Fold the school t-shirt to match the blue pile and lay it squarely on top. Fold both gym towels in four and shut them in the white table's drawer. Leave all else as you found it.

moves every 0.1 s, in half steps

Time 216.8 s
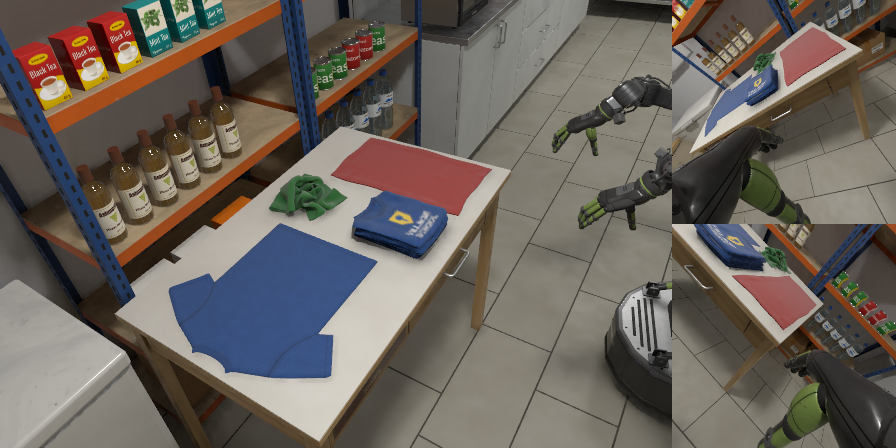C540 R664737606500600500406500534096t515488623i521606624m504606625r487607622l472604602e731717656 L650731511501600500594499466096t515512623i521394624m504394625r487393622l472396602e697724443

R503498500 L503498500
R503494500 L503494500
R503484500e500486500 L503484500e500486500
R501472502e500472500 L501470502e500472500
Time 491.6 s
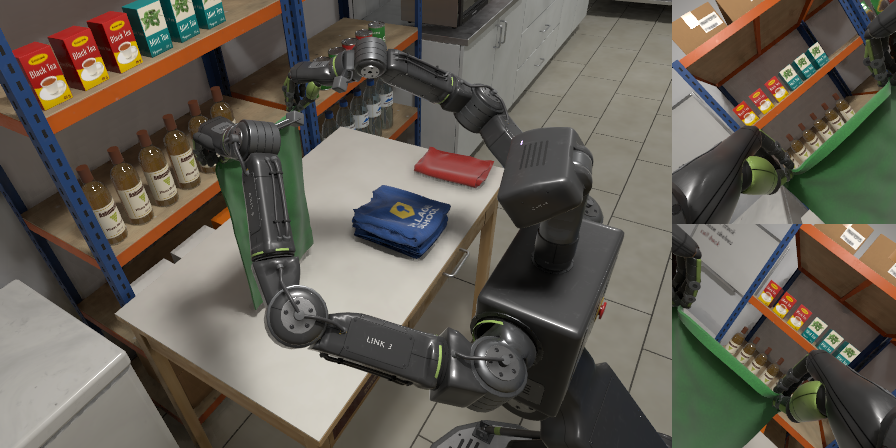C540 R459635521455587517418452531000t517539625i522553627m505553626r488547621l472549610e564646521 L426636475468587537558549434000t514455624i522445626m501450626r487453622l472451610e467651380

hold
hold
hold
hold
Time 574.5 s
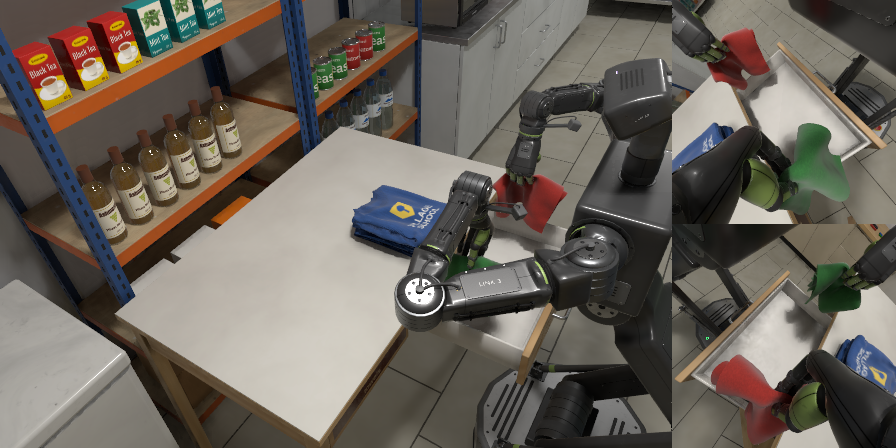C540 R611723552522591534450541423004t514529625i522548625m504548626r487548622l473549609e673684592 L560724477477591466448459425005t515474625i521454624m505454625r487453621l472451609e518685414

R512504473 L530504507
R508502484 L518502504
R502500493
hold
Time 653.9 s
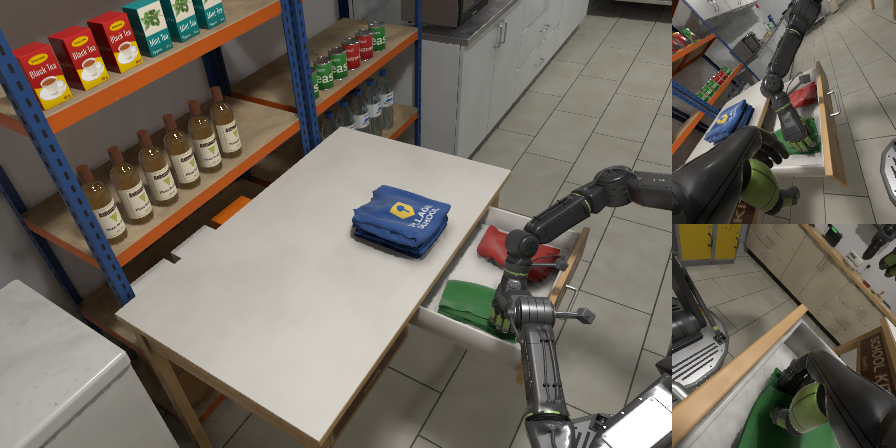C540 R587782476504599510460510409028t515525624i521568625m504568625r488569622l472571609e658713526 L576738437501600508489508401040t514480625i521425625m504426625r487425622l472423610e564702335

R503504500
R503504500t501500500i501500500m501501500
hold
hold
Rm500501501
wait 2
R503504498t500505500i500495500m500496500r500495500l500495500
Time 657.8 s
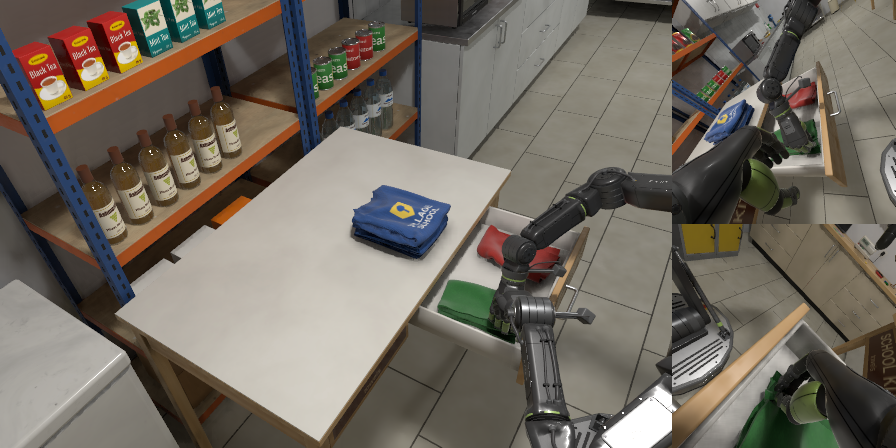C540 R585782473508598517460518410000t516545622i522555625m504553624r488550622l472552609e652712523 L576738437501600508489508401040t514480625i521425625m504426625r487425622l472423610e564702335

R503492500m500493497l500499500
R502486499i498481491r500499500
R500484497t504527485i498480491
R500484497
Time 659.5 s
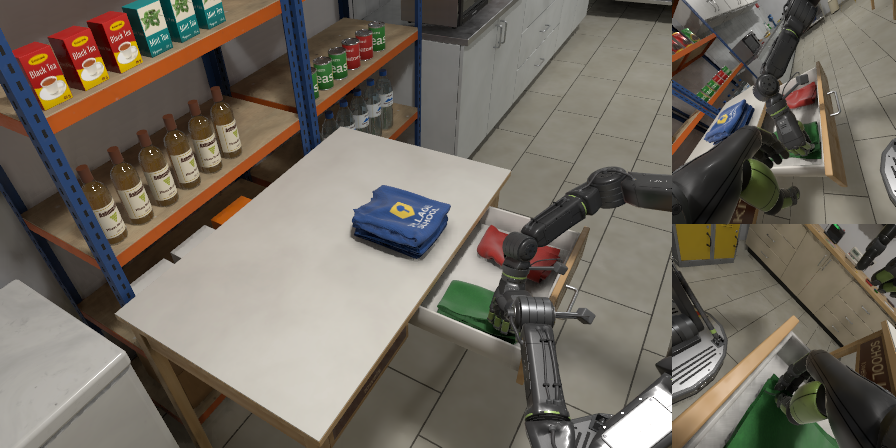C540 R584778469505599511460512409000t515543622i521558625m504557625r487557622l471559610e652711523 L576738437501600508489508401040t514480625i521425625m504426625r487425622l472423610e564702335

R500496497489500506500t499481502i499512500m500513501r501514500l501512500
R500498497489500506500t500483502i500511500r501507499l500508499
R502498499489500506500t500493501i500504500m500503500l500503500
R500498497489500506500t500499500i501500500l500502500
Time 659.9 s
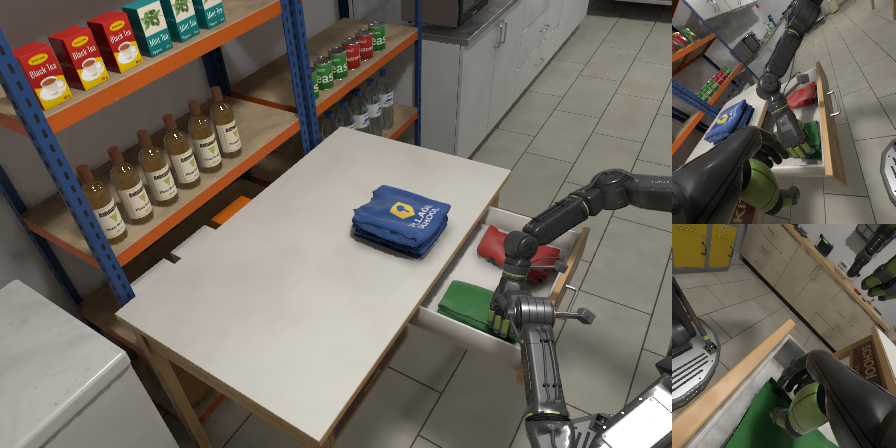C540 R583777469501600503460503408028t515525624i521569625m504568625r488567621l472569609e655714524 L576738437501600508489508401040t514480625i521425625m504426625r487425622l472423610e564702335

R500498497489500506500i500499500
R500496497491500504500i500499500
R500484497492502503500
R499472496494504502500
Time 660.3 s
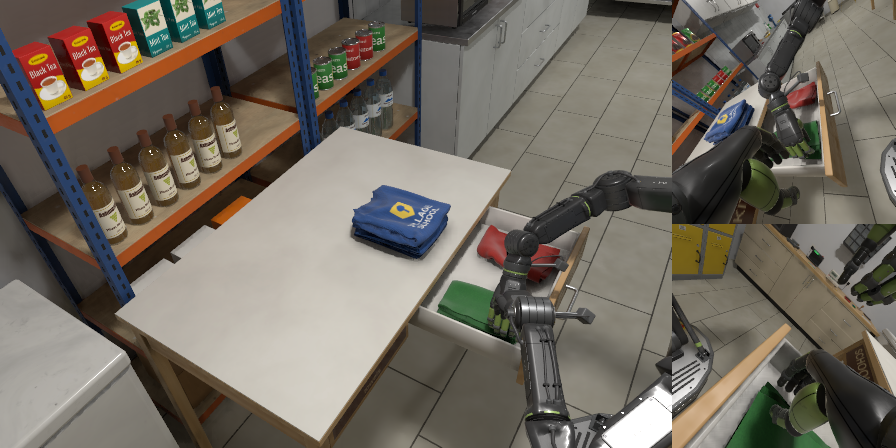C540 R583775468498600497459496409026t515526624i521568625m504567625r488567621l472570609e657715524 L576738437501600508489508401040t514480625i521425625m504426625r487425622l472423610e564702335

R500460497494506502500
R502454499495510504500e509480516
R506450505495518504500e520474523
R512448513495526504500
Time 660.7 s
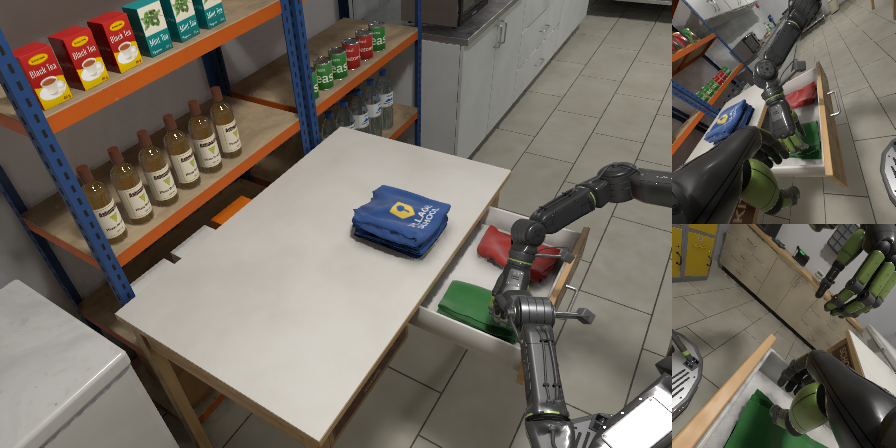C540 R583766468495600493450492414026t515526624i521567625m504567625r488567621l472570609e660711528 L576738437501600508489508401040t514480625i521425625m504426625r487425622l472423610e564702335

R524444522495532504500
R533442530495534504500
R543444540494534505500
R549448545494536505500
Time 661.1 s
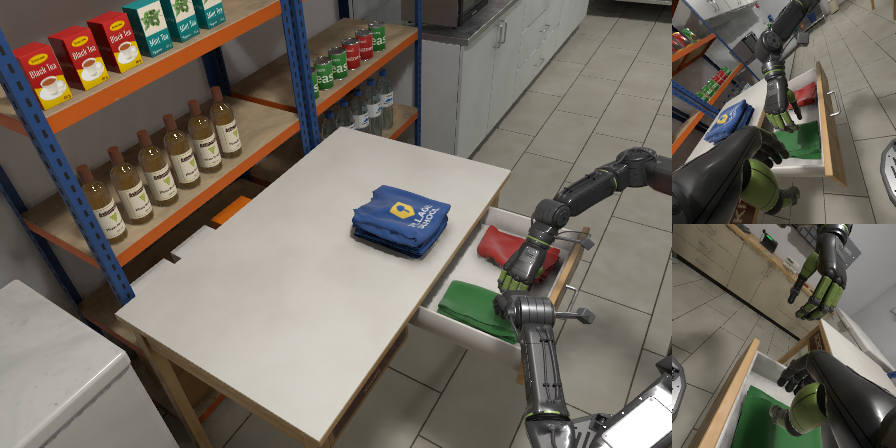C540 R590754475490599491430487430026t515526624i521567625m504567625r488567621l472570609e673706535 L576738437501600508489508401040t514480625i521425625m504426625r487425622l472423610e564702335

R552456549495536506500
R551466544496536505500
R542480533496528505500
R532490523496520505500
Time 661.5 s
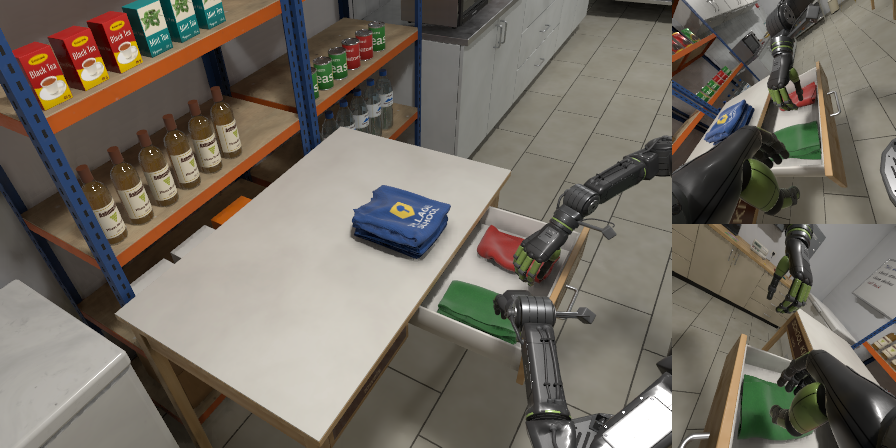C540 R600748484483598491417481448026t515526624i521567625m504567625r488567621l472570609e691702539 L576738437501600508489508401040t514480625i521425625m504426625r487425622l472423610e564702335

R526494518496518505500
R529494518498520507500
R540492523497524510500
R550492527496528511500
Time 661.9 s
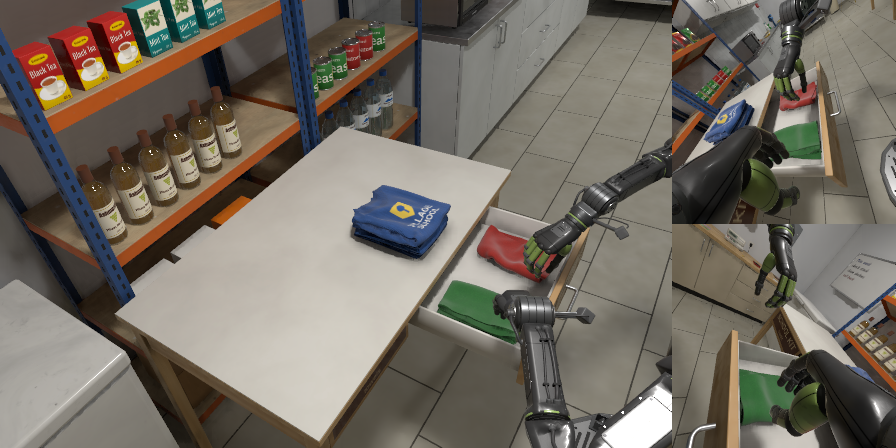C540 R606747488476597492410475463026t515526624i521567625m504567625r488567621l472570609e704700538 L576738437501600508489508401040t514480625i521425625m504426625r487425622l472423610e564702335

R552494526494528512500
R548496524496524511500
R540496520497520510500
R531496514498516507500
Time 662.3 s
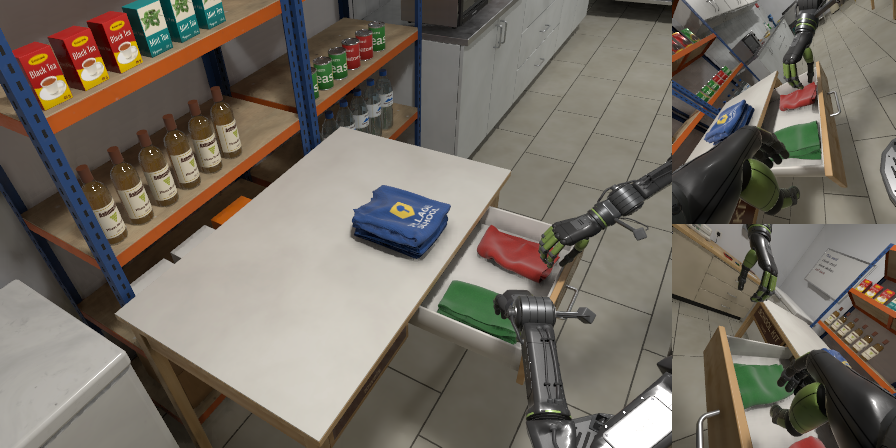C540 R616746493467594493408466480026t515526624i521567625m504567625r488567621l472570609e720696535 L576738437501600508489508401040t514480625i521425625m504426625r487425622l472423610e564702335

R518498507
R506500501500502500500
hold
hold
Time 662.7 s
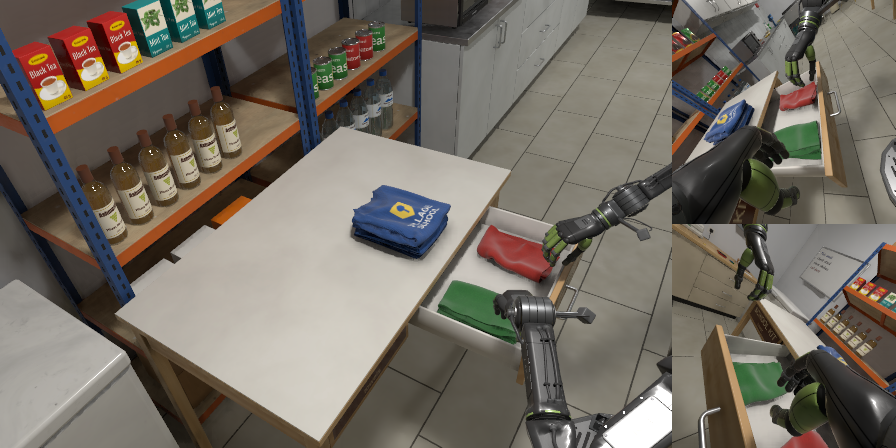C540 R617746494467594494408466482026t515526624i521567625m504567625r488567621l472570609e723695534 L576738437501600508489508401040t514480625i521425625m504426625r487425622l472423610e564702335

R502498499
hold
R504502499500502503500t500495500i500505500m500505500r500505500l500505500 Le497506502
R510510500499502506500
R517516500499504506500
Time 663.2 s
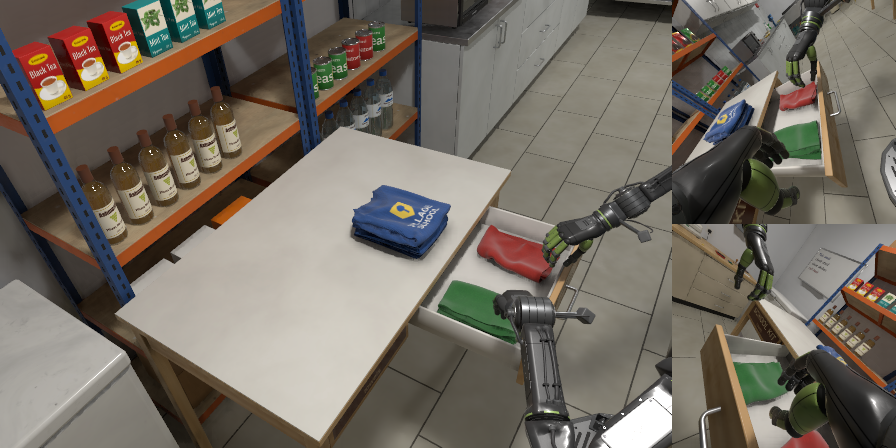C540 R618747494465593494408464483033t515523624i521571625m504571625r488571621l472573610e724696534 L576738437501600508489508401040t514480625i521425625m504426625r487425622l472423610e564703335

R520518500499504508500
R522524499498504511500
R523526498498504514500
R525528494498504514500
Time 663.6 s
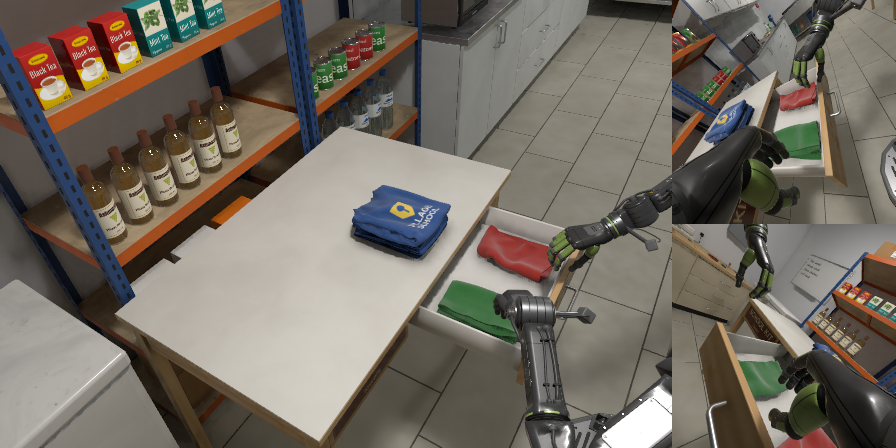C540 R622752494457590494411457487036t515521624i521572625m504572625r488572621l472575609e730695532 L576738437501600508489508401040t514480625i521425625m504426625r487425622l472423610e564703335

R524526492498504514500
R524524489499508516500
R524524485500512520500
R524520482501516522500
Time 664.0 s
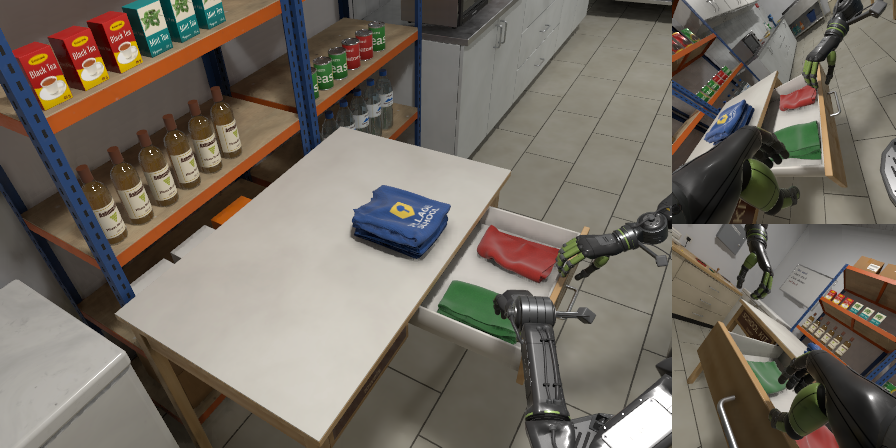C540 R627757492446584496416446493036t515521624i521572625m504572625r488572621l472575609e734698528 L576738437501600508489508401040t514480625i521425625m504426625r487425622l472423610e564703335

R523518480500516523500
R523516480501516524500
R523518480501518524500
R520518483500518523500
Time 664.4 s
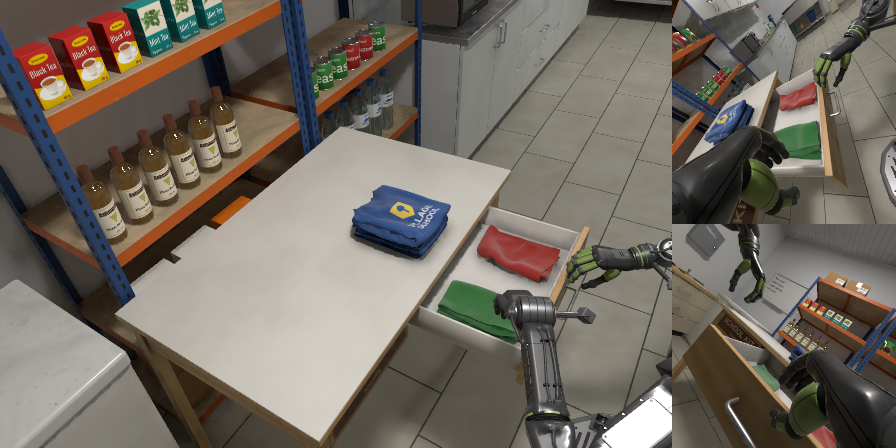C540 R631761488433574504426432503036t515521624i521572625m504572625r488572621l472575609e739707523 L576738437501600508489508401040t514480625i521425625m504426625r487425622l472423610e564703335

R516520485500518523500
R512524486502520523500
R508526487504522519500
R505528486505524516500
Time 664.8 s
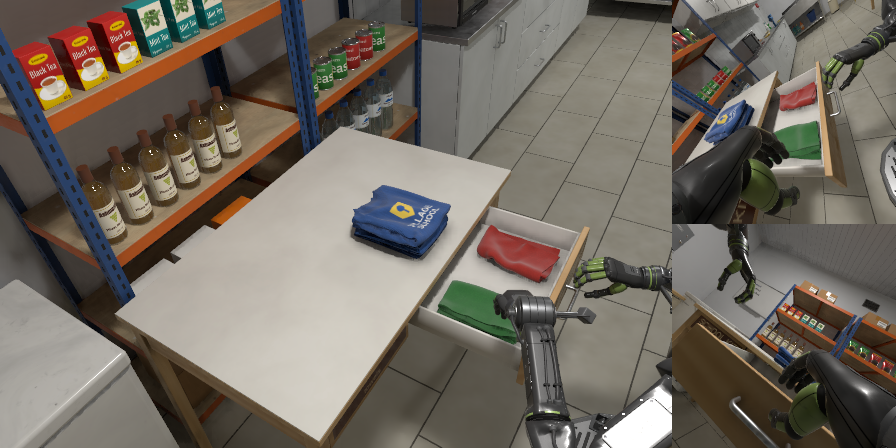C540 R634766486423562516440421512036t515521624i521572625m504572625r488572621l472575609e741719513 L576738437501600508489508401040t514480625i521425625m504426625r487425622l472423610e564703335

R503528488506524515500
R503530488506522515500
R502530489506522515500
R499528488505522514500
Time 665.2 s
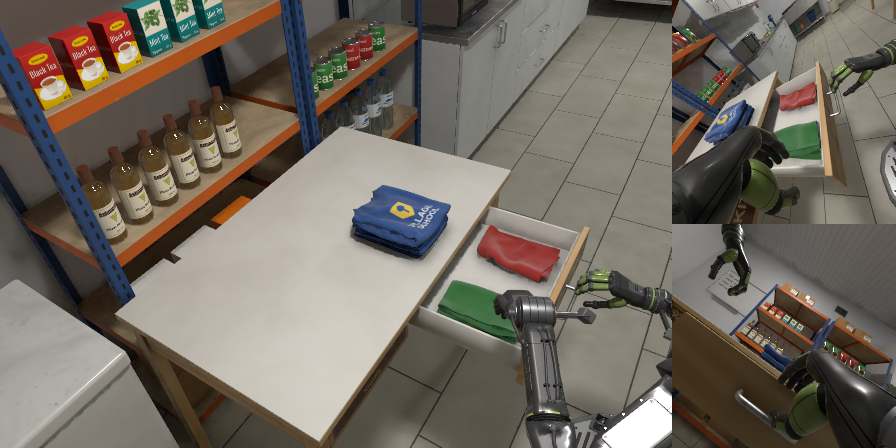C540 R634772484420551532452414518036t515521624i521572625m504572625r488572621l472575609e741732501 L576738437501600508489508401040t514480625i521425625m504426625r487425622l472423610e564703335

R497528490504520512500
R495526494504518512500
R492522499503516508500
R485520504502514506500
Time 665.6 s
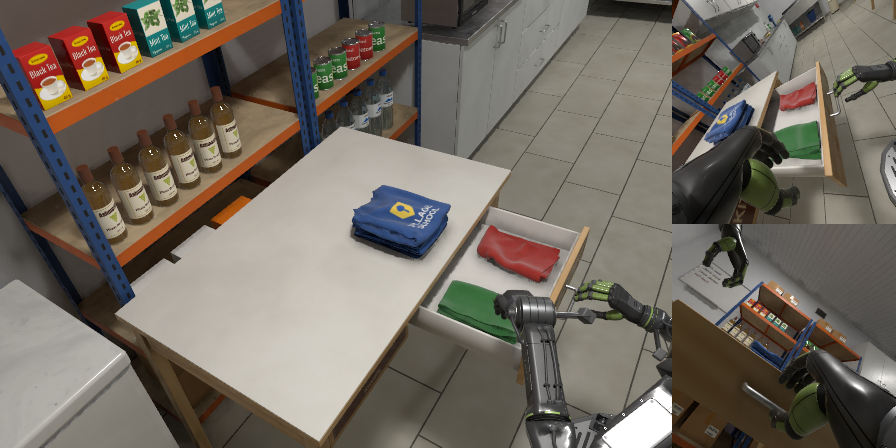C540 R633777483422543545462410521036t515521624i521572625m504572625r488572621l472575609e738741491 L576738437501600508489508401040t514480625i521425625m504426625r487425622l472423610e564703335

R479518508501512504500
R477516510501510502500
R478514511501508502500
R484510509501506502500
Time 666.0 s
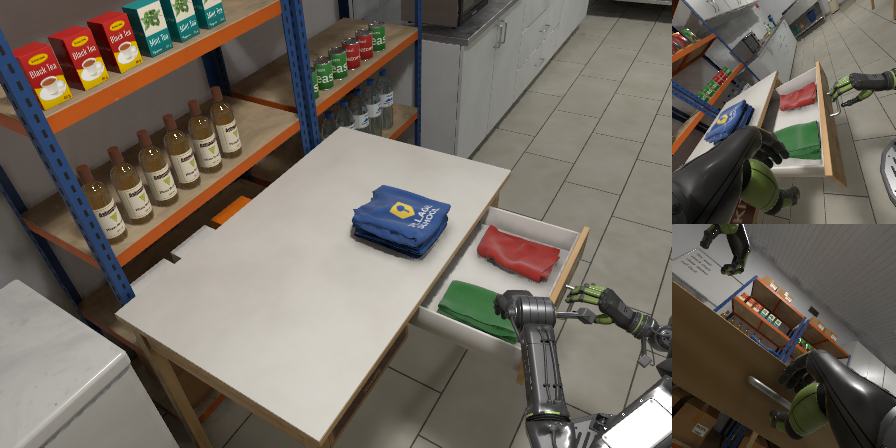C540 R629781485424541551466409523036t515521624i521572625m504572625r488572621l472575609e733747486 L576738437501600508489508401040t514480625i521425625m504426625r487425622l472423610e564703335

hold
hold
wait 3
R500500503
hold
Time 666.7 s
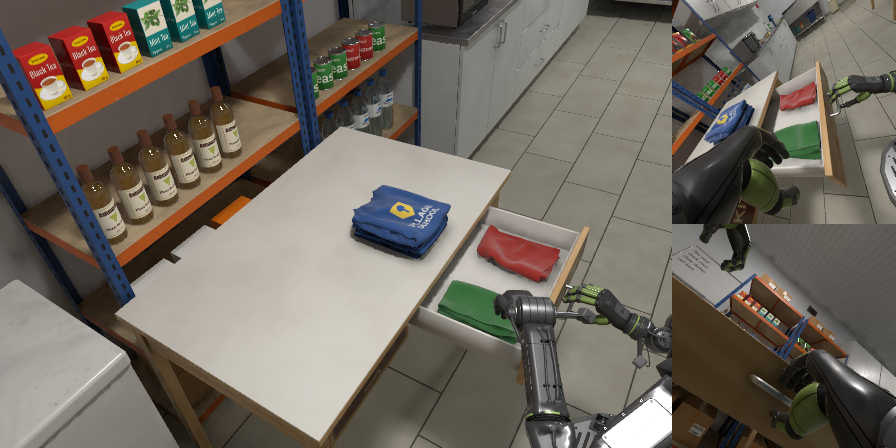C540 R628781486425540552467409523036t515521624i521572625m504572625r488572621l472575609e732747486 L576738437501600508489508401040t514480625i521425625m504426625r487425622l472423610e564703335

R498500501
hold
hold
Rt500504500i500495500m500496500r500496500l500496500
Rt500505500m500495500
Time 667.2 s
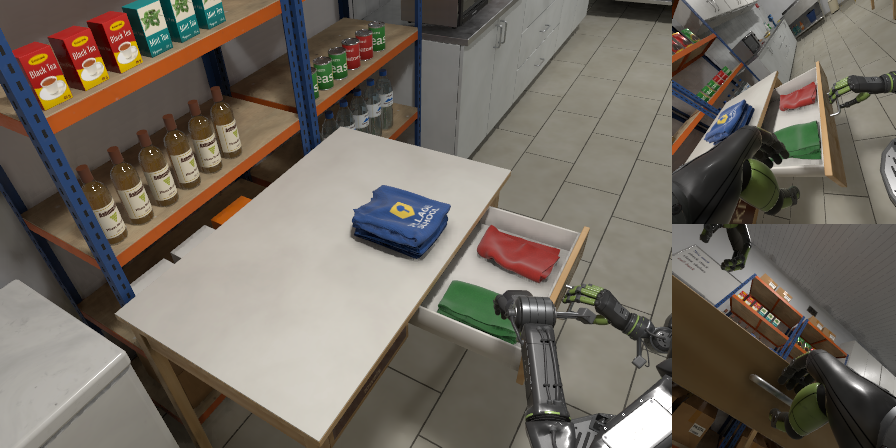C540 R628781486425540552467409523033t515523624i521570625m504571625r488571621l472573609e732747486 L576738437501600508489508401040t514480625i521425625m504426625r487425622l472423610e564703335

Ri500495500r500496500l500495500
Rt500504500i500495500m500495500r500496500l500495500
Rt500503500i500495500m500495500r500496500l500495500
Rt500503500i500495500m500495500r500496500l500494500
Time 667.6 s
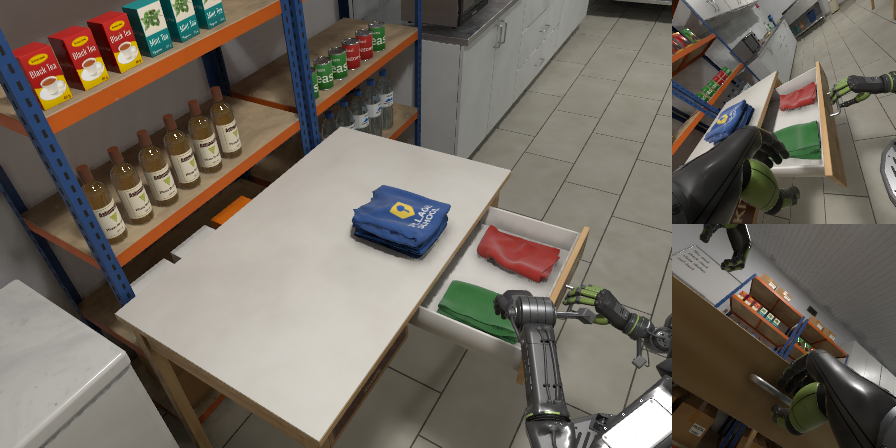C540 R628781486425540552467409523021t515528624i521564625m504564625r488566621l472567609e732747486 L576738437501600508489508401040t514480625i521425625m504426625r487425622l472423610e564703335

Rt500503500i500495500m500495500r500496500l500494500
Rt500503500i500495500m500495500r500496500l500494500
Rt500504500i500495500m500495500r500496500l500494500
Rt500504500i500494500m500495500r500496500l500494500
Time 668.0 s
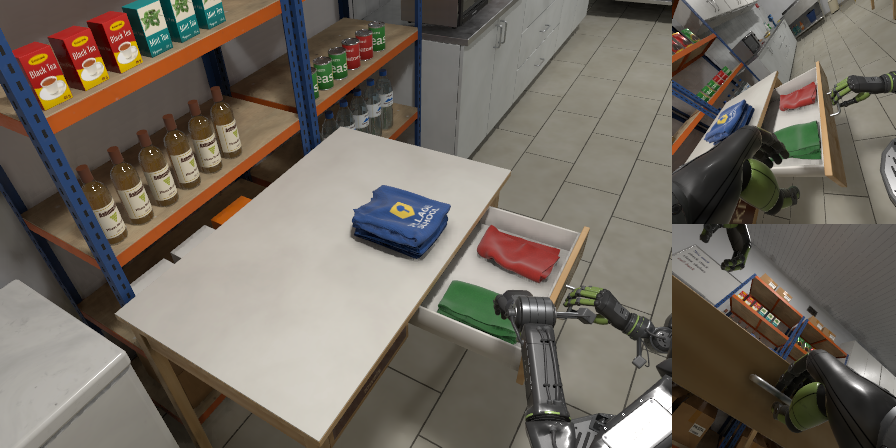C540 R628781486425540552467409523012t515531624i521558626m504558625r488561621l472559610e732747486 L576738437501600508489508401040t514480625i521425625m504426625r487425622l472423610e564703335

Rt500504500i500494500m500495500r500496500l500494500
Rt500504500i500494500m500495500r500496500l500495500
Rt500504500i500498499m500495500r500495500
Rt500501500i500497499m500499499r500493500l500496500
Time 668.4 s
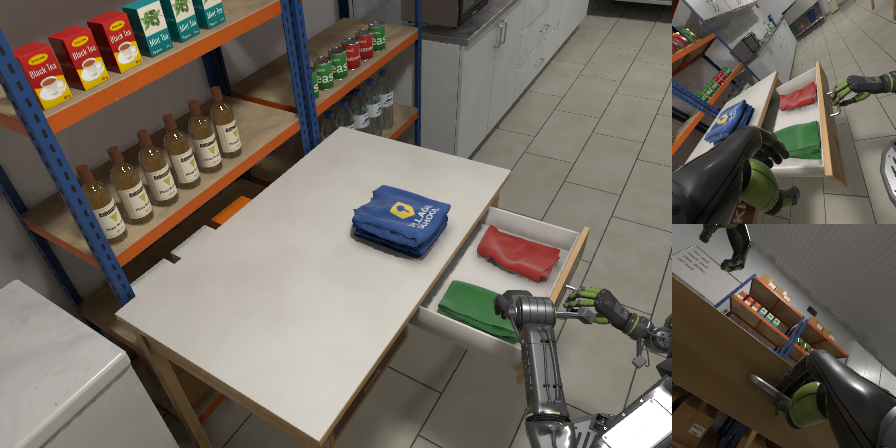C540 R627781486425540552467409523005t515534625i521554626m504555626r488556622l472554610e732747486 L576738437501600508489508401040t514480625i521425625m504426625r487425622l472423610e564703335

Rt501512496i499492497m501497498r500492500l500496500
Rt503524490i498485494m501493496r500496498
Rt504533483i498480491m501490495r501493497
Rt504532484r501492496
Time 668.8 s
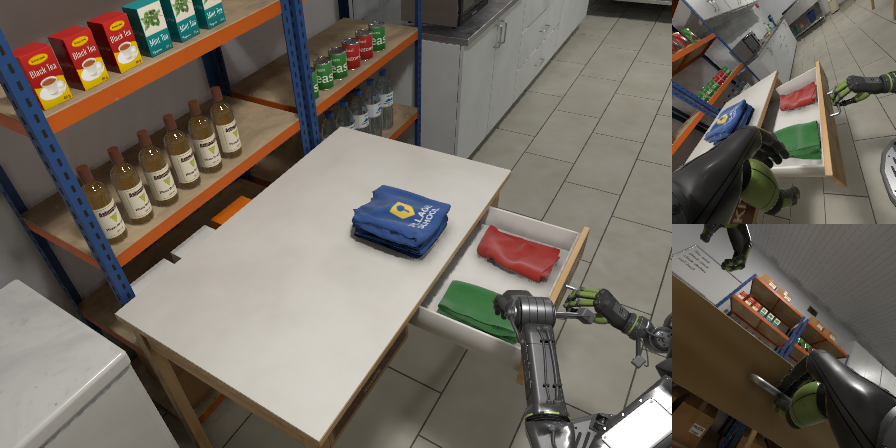C540 R627781486425540552467409523001t515537623i521552625m504553625r487555622l472550610e732747486 L576738437501600508489508401040t514480625i521425625m504426625r487425622l472423610e564703335

Ri499480491m500491495r501493497l501498499
Ri499481491l501497499
hold
Rt504532484r501494498l501498499
R500498503
R495498506
R488498511
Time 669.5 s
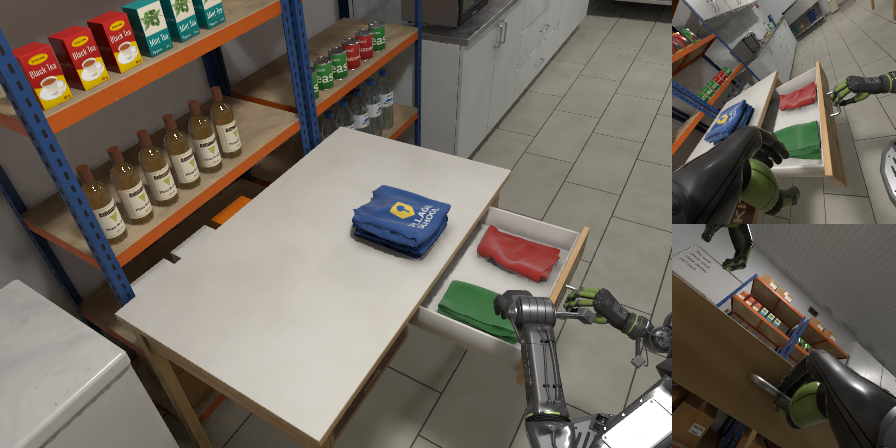C540 R627781486425541552466409522000t515537624i520551625m503553624r487554622l472550609e731747486 L576738436501600508489508401040t514480625i521425625m504426625r487425622l472423610e564703335

R482500516
R479500518
R477500520
R476500521
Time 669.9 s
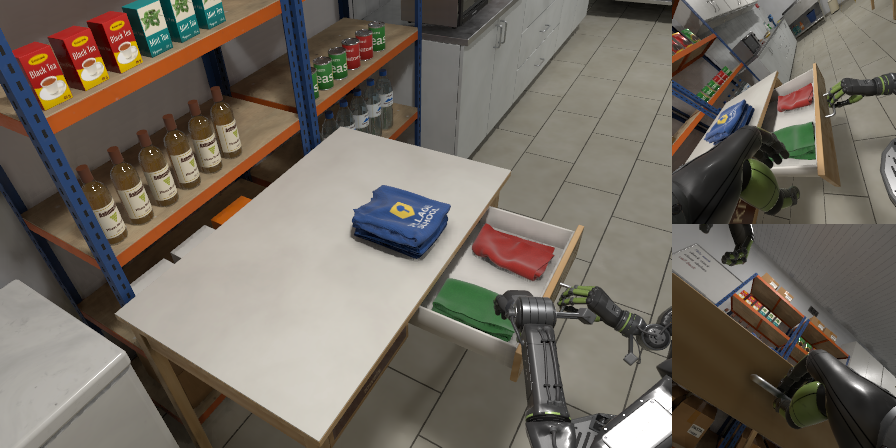C540 R623781489425540552466409522000t515537624i520551625m503553624r487554622l472550609e729749486 L576738436501600508489508401040t514480625i521425625m504426625r487425622l472423610e564703335

R474500522
R472500523
R470500523
R469500526
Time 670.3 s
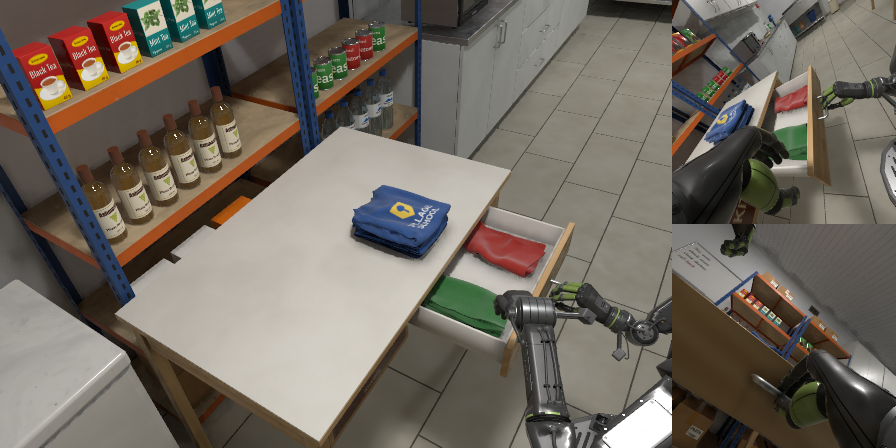C540 R617781492425540552466409522000t515537624i520551625m503553624r487554622l472550609e725750488 L576738436501600508489508401040t514480625i521425625m504426625r487425622l472423610e564703335

R468500527
R468500527
R466500528
R464500529
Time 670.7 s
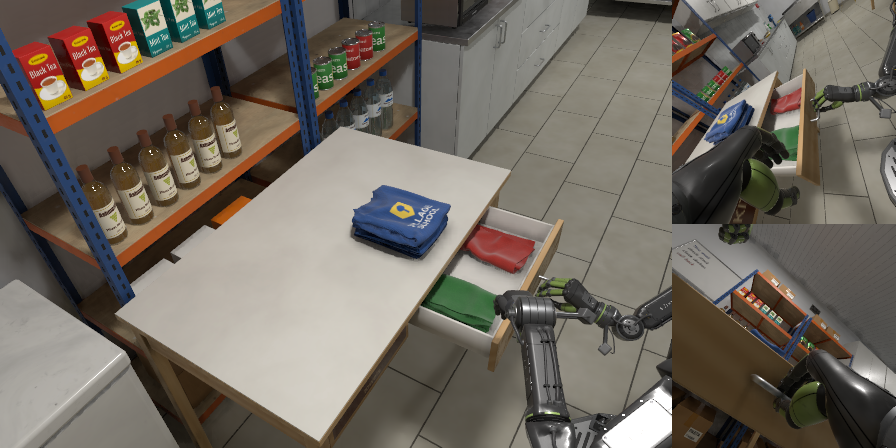C540 R610781497425540552466409522000t515537624i520551625m503553624r487554622l472550609e720752489 L576738436501600508489508401040t514480625i521425625m504426625r487425622l472423610e564703335

R464500529
R464500529
R464500529
R463500530
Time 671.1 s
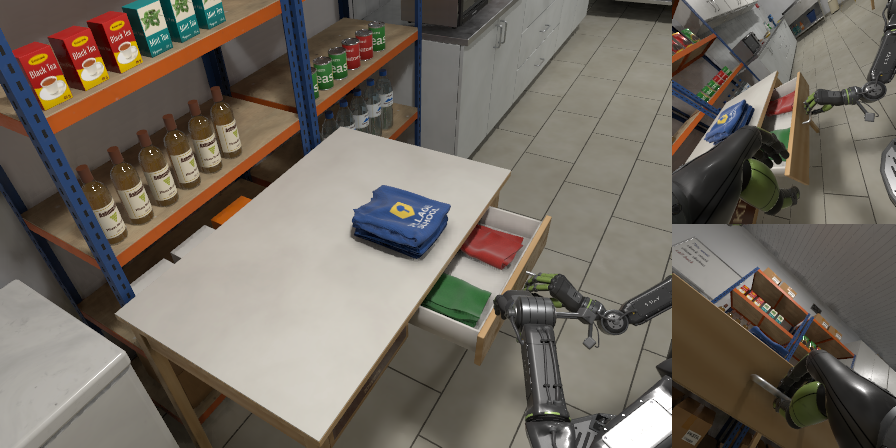C540 R603781502425540552466409522000t515537624i520551625m503553624r487554622l472550609e715753490 L576738436501600508489508401040t514480625i521425625m504426625r487425622l472423610e564703335

R463500530
R463500530
R463500530
R463500530
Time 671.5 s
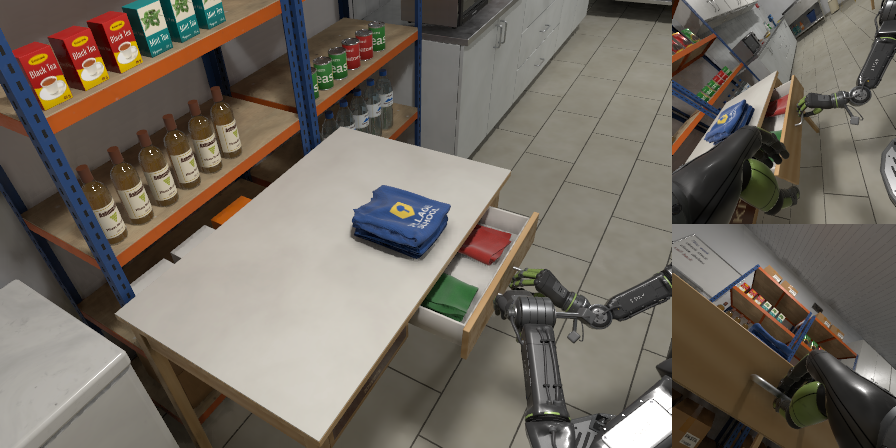C540 R595781508425540552466409522000t515537624i520551625m503553624r487554622l472550609e708754492 L576738436501600508489508401040t514480625i521425625m504426625r487425622l472423610e564703335

R463500530
R464500529
R466500531
R467500530
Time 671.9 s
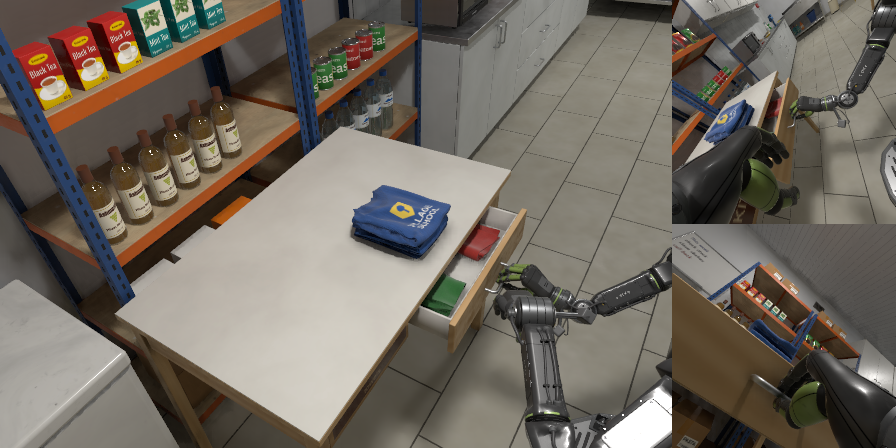C540 R587781513425540552466409522000t515537624i520551625m503553624r487554622l472550609e701755494 L576738436501600508489508401040t514480625i521425625m504426625r487425622l472423610e564703335

R467500530
R469500528
R470500527
R472500526
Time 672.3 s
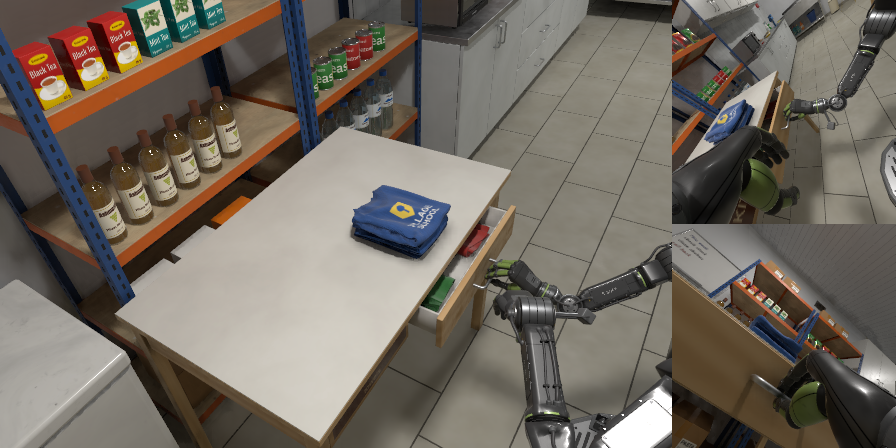C540 R580781518425540552466409522000t515537624i520551625m503553624r487554622l472550609e695755495 L576738436501600508489508401040t514480625i521425625m504426625r487425622l472423610e564703335

R472500526
R474500525
R475500524
R478500524
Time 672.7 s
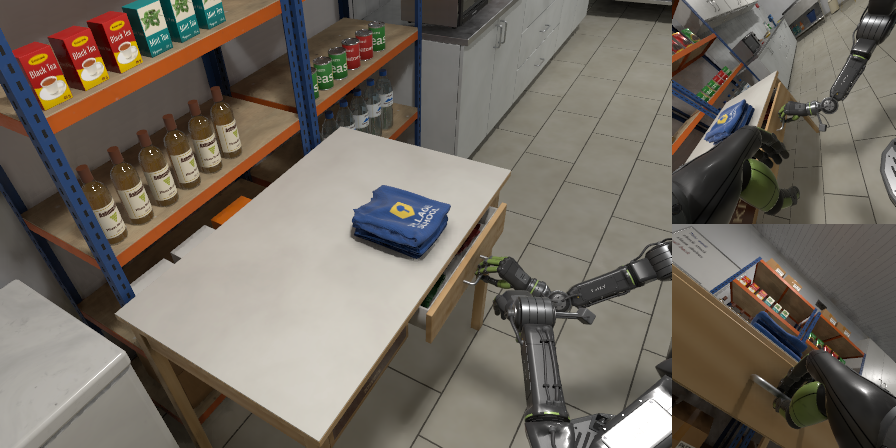C540 R574781522425540552466409522000t515537624i520551625m503552624r487554622l472550609e688754496 L576738436501600508489508401040t514480625i521425625m504426625r487425622l472423610e564703335

R481500522
R483500520
R484500519
R488500517
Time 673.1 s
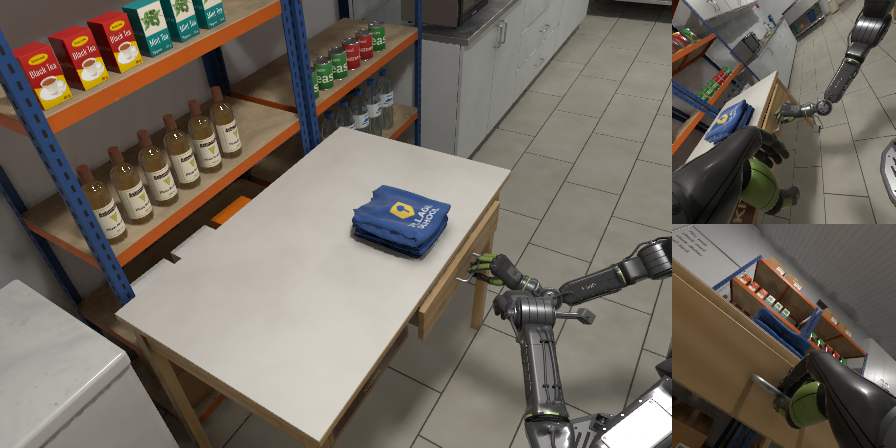C540 R569781525425540552466409522000t515537624i520551625m503552624r487554622l472550609e684753497 L576738436501600508489508401040t514480625i521425625m504426625r487425622l472423610e564703335

R491500514
R494500512
hold
hold
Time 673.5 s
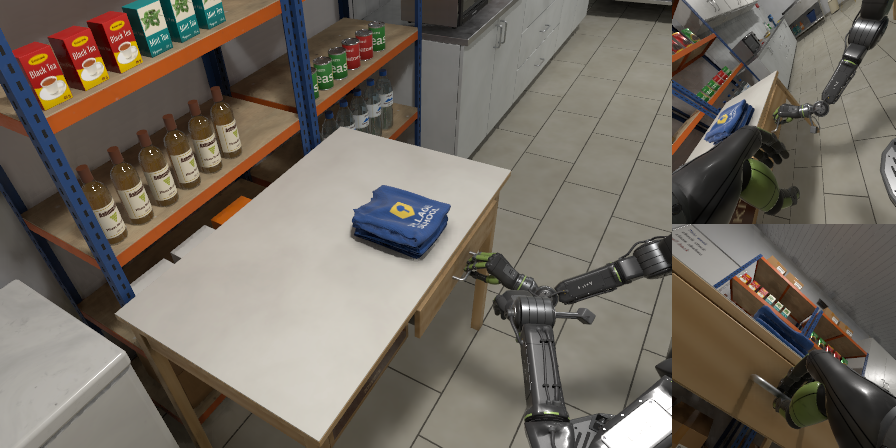C540 R567781526425540552466409522000t515537624i520551625m503552624r487554622l472550609e681753497 L576738437501600508489508401040t514480625i521425625m504426625r487425622l472423610e564703335

hold
R503500508
R500500510
R496500511
R496500511
R497500512
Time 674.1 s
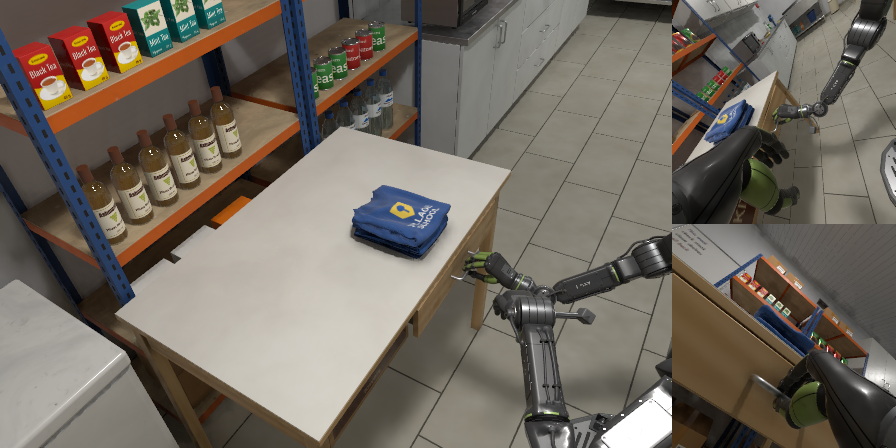C540 R566781527425540552466409522000t515537624i520551625m503552624r487554622l472550609e680752497 L576738437501600508489508401040t514480625i521425625m504426625r487425622l472423610e564703335

R495500514
R494500512
R494500512
R497500512
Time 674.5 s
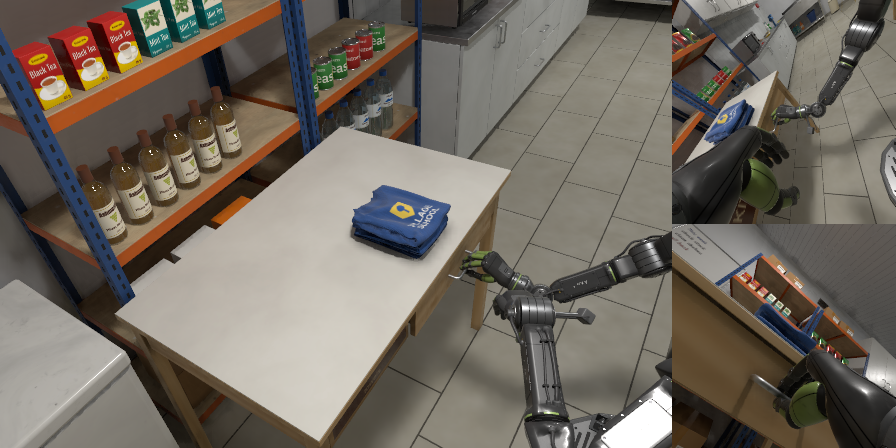C540 R564781528425540552466409522000t515537624i520551625m503552624r487554622l472550609e678752497 L576738437501600508489508401040t514480625i521425625m504426625r487425622l472423610e564703335

R497500512
R497500512
R495500514
R495500514
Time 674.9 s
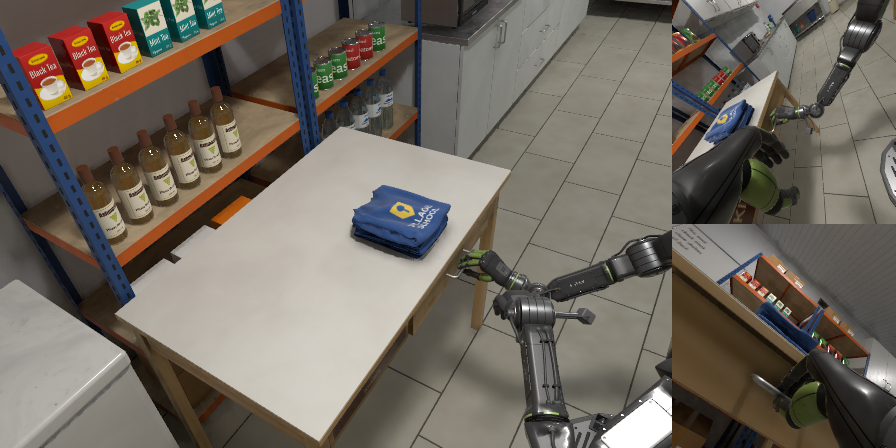C540 R563781529425540552466409522000t515537624i520551625m503552624r487554622l472550609e676751497 L576738436501600508489508401040t514480625i521425625m504426625r487425622l472423610e564703335

R495500514
R497500512
R497500512496502501500
R495500514
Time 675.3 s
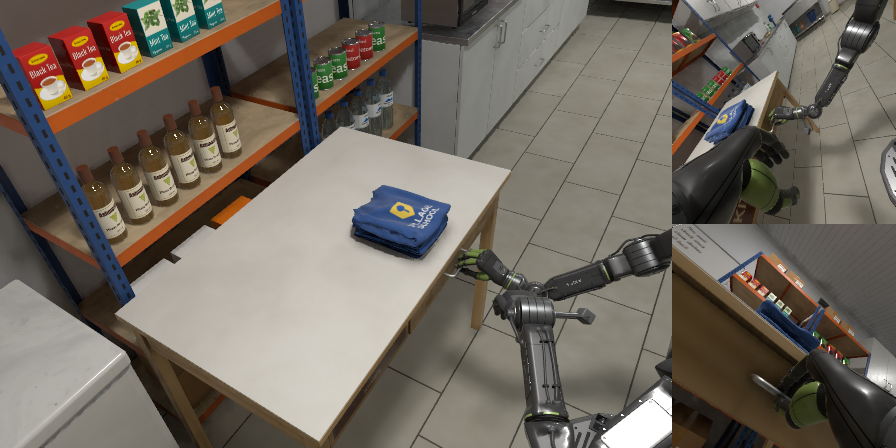C540 R561781530425541552466409523000t515537624i520551625m503552624r487554622l472550609e674751497 L576738437501600508489508401040t514480625i521425625m504426625r487425622l472423610e564703335

R495500514
R495500514498500501500
R495500514
R494498512m501495498r501495498l500497499
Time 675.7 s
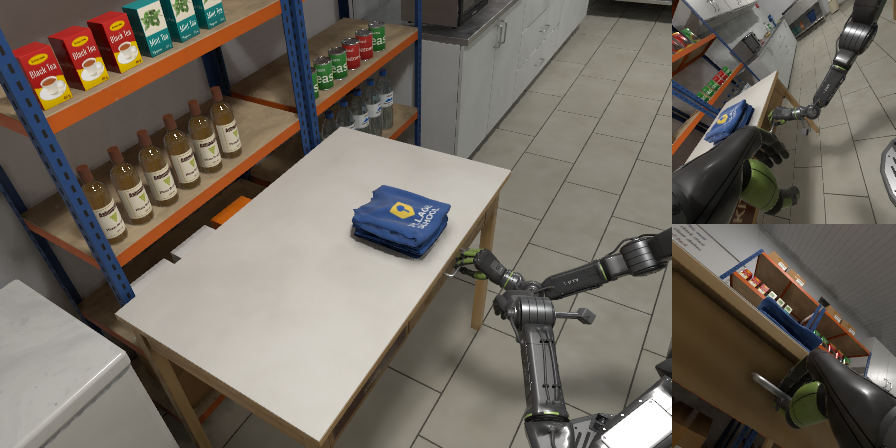C540 R560781531425541552466409523000t516538623i520549624m504549623r487551621l473551609e672750497 L576738437501600508489508401040t514480625i521425625m504426625r487425622l472423610e564703335

R492498513
R492498513
R504498502498500501500i500487494m500499500r500498499
R504498502
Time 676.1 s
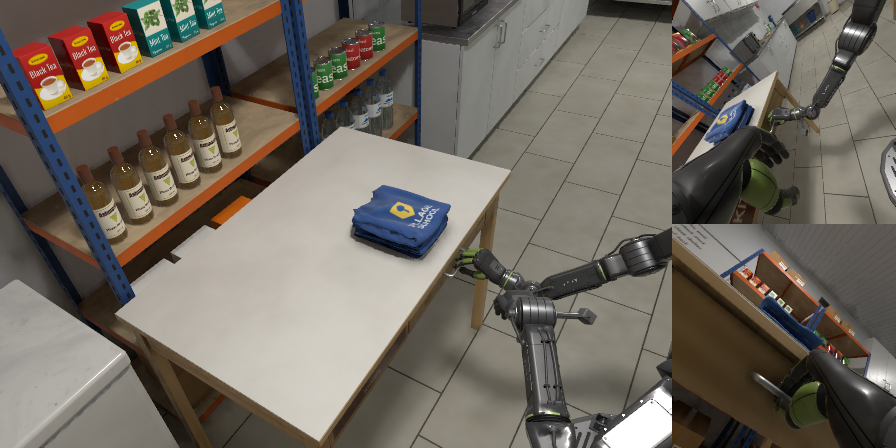C540 R560781532426541553465409522000t516538623i520548624m504548623r488551621l473550609e672750497 L576738436501600508489508401040t514480625i521425625m504426625r487425622l472423610e564703335

R502498503497498502500i500486493l500497499
Rm500498499r501497499
hold
hold
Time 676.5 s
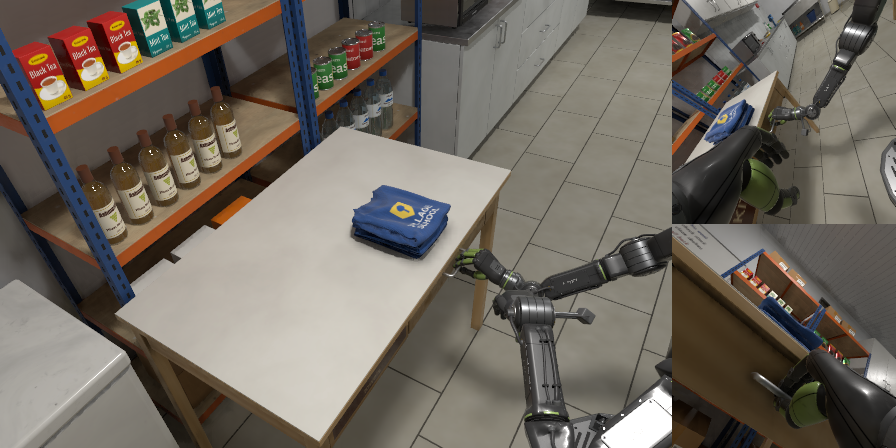C540 R560782532426541553465409522000t516538623i520548624m504548623r488551622l473550609e672750497 L576738437501600508489508401040t514480625i521425625m504426625r487425622l472423610e564703335

R505498504495498504500t502519492i500491496m500499499r500498499l500498499
R507498502t500503499i500498499m501500500r499500500l500499500
Rt500498500i500502500m500502500r500502500l500502500
Rt500497500i500504500m500504500r500504500l500503500
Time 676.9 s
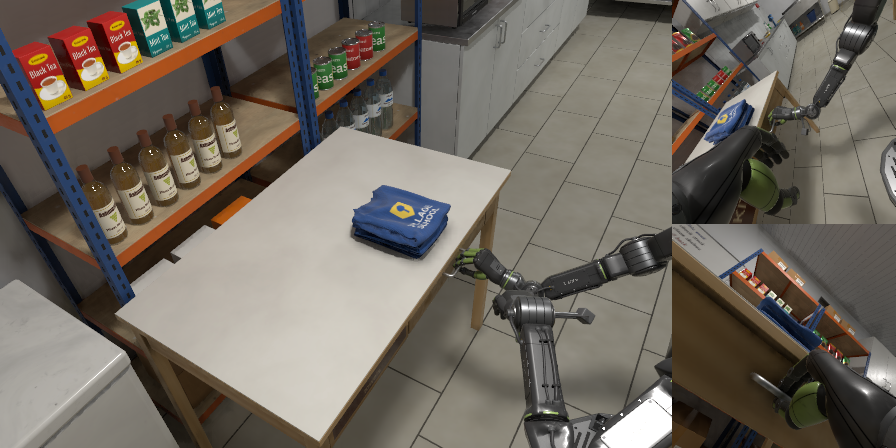C540 R560781532425541552466409523000t516536623i520550624m504550624r487552622l474552609e673750498 L576738437501600508489508401040t514480625i521425625m504426625r487425622l472423610e564703335

R506500501t500493500i500514502m499507500r500513501l499509500
Rt499484500i500519500m500520501r500515500l499524499
Rt499488500i500516500r500510499l499521499
Rt499494501i500508500m500512502r500508499l500511500
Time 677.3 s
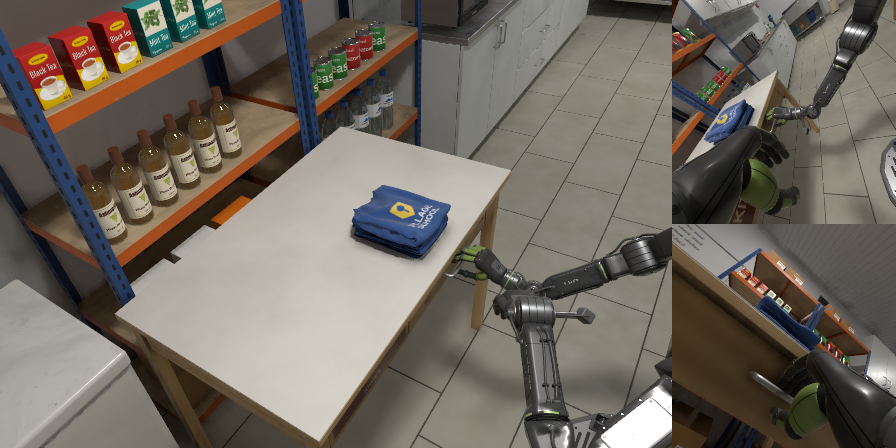C540 R561782532425541552466409524030t515523623i520568625m504568624r488566621l473573609e673750498 L576738437501600508489508401040t514480625i521425625m504426625r487425622l472423610e564703335

Ri501502501m500503501l500501500
hold
Rt500501500
hold
R503496500
hold
